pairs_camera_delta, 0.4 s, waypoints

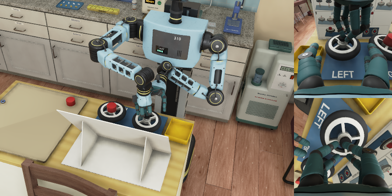R -19 77 1464, -3 76 64, 34 62 -71, 7, tips 19 -17 131, 19 6 127, -19 16 131, -19 -16 131. L 24 31 1524, -31 84 -45, -95 -23 22, 112, tips 19 66 131, 19 -66 131, -19 -66 131, -19 66 131. Base. Camera 1112, 4 -76 -64

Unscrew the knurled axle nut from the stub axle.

R: position x=+0 y=-3 z=+10 rotation rx=-1.4 ry=+27.2 rz=+23.4 grip=+34 thumb thumb_x=+0 thumb_y=-8 thumb_z=+0 index index_x=+0 index_y=+27 index_z=+5 middle middle_x=+0 middle_y=+9 middle_z=+0 ring ring_x=+0 ring_y=-10 ring_z=+0 | L: position x=+0 y=+1 z=+0 middle middle_x=+0 middle_y=+0 middle_z=+0 ring ring_x=+0 ring_y=+0 ring_z=+0 | base forward=+0 left=+0 turn_left=+0.0
